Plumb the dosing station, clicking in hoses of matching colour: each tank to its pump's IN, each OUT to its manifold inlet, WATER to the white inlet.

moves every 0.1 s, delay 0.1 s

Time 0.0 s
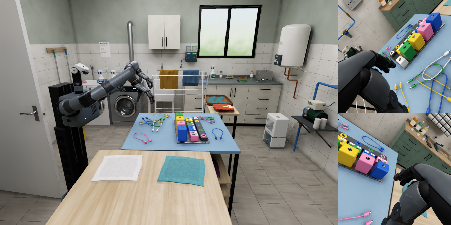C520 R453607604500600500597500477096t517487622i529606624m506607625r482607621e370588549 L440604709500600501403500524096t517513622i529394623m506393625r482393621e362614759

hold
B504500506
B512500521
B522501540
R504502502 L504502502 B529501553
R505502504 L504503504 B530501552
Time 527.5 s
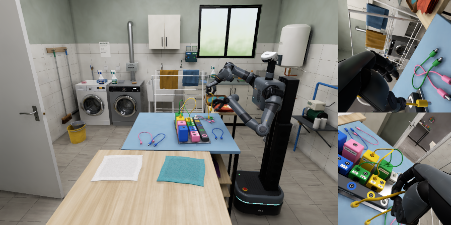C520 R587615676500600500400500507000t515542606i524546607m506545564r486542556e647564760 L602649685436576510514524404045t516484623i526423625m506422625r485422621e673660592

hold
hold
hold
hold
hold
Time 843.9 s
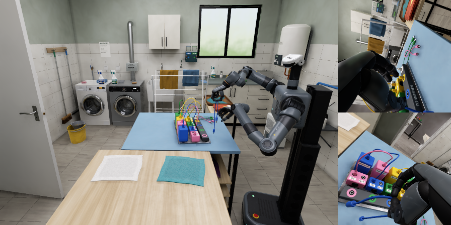C520 R589612617500600500403500524000t518537608i524551609m506545563r486543556e666566688 L605649624439576521497524403045t517484624i526422625m506422624r485422621e645650510

hold
hold
hold
hold
hold
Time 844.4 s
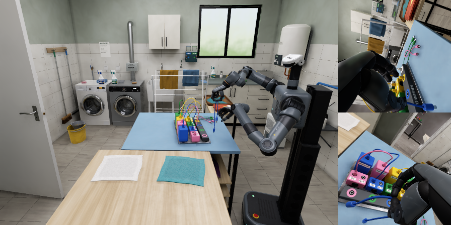C520 R589612617500600500403500524000t518537608i524551609m506545563r486543556e666566688 L605649624439576521497524403045t517484624i526422625m506422624r485422621e645650510

hold
hold
hold
hold
hold
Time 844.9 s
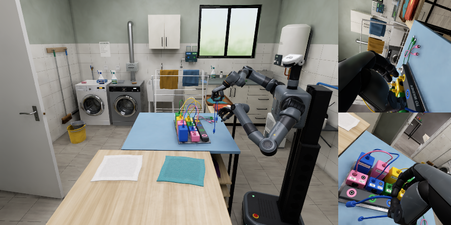C520 R589612617500600500403500524000t518537608i524551609m506545563r486543556e666566688 L605649624439576521497524403045t517484624i526422625m506422624r485422621e645650510

hold
hold
hold
hold
hold
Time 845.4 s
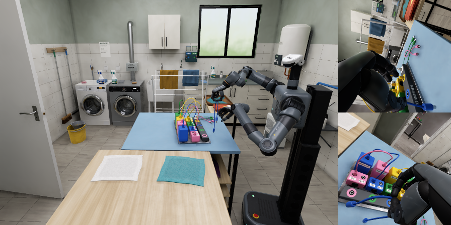C520 R589612617500600500403500524000t518537608i524551609m506545563r486543556e666566688 L605649624439576521497524403045t517484624i526422625m506422624r485422621e645650510

hold
hold
hold
hold
hold
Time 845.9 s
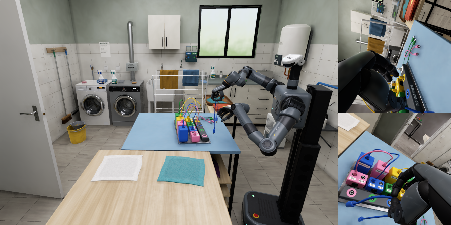C520 R589612617500600500403500524000t518537608i524551609m506545563r486543556e666566688 L605649624439576521497524403045t517484624i526422625m506422624r485422621e645650510

hold
hold
hold
hold
hold
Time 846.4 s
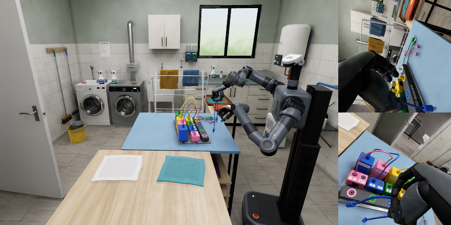C520 R589612617500600500403500524000t518537608i524551609m506545563r486543556e666566688 L605649624439576521497524403045t517484624i526422625m506422624r485422621e645650510

hold
hold
hold
hold
hold
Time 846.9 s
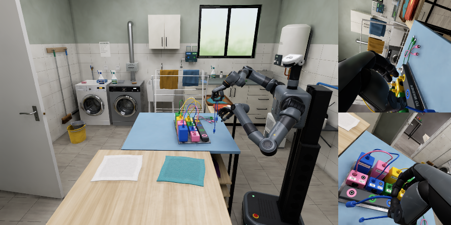C520 R589612617500600500403500524000t518537608i524551609m506545563r486543556e666566688 L605649624439576521497524403045t517484624i526422625m506422624r485422621e645650510

hold
hold
hold
hold
hold
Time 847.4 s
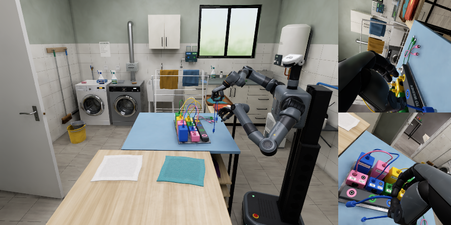C520 R589612617500600500403500524000t518537608i524551609m506545563r486543556e666566688 L605649624439576521497524403045t517484624i526422625m506422624r485422621e645650510

hold
hold
hold
hold
hold
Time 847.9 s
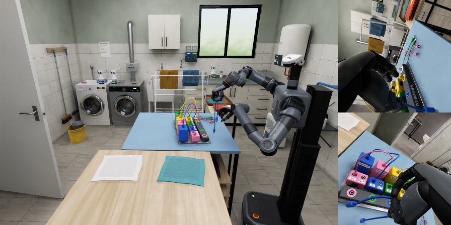C520 R589612617500600500403500524000t518537608i524551609m506545563r486543556e666566688 L605649624439576521497524403045t517484624i526422625m506422624r485422621e645650510

hold
hold
hold
hold
hold
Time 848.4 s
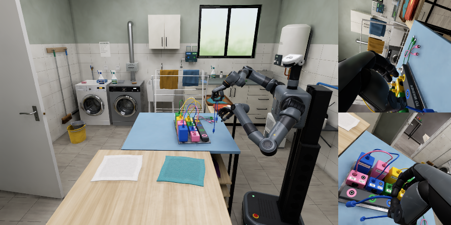C520 R589612617500600500403500524000t518537608i524551609m506545563r486543556e666566688 L605649624439576521497524403045t517484624i526422625m506422624r485422621e645650510

hold
hold
hold
hold
hold
